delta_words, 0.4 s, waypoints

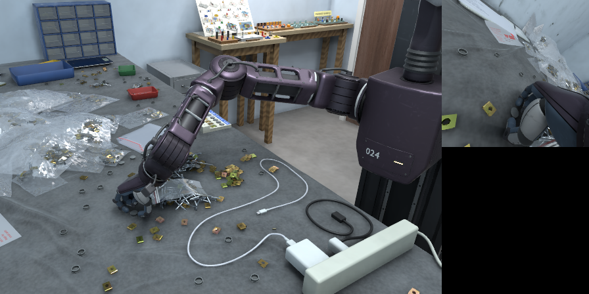R -194 514 666, 0 100 0, -93 0 37, 14, tips 14 21 91, 14 59 92, 5 37 62, -9 34 55, -18 33 50. Base. Camera 512, 0 45 89, 100 -1 0

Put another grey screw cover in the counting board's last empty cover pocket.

R down 2 close 7t501505500i500495500m500500500r500500500l500500500 B500500500
